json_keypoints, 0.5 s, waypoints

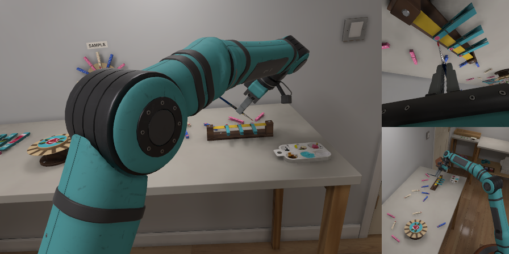R 917 -139 93, 11 62 -78, -98 17 0, 6. Camera 130 -291 386, 84 36 -40, 36 -93 -9
{"arm": {"points": [903.9, -213.4, 185.8, 930.3, -141.3, 92.6, 904.3, -136.7, 92.5]}}

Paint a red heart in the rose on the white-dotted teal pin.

{"arm": {"points": [905.5, -210.4, 177.0, 928.1, -138.2, 83.3, 908.4, -134.7, 83.4]}}
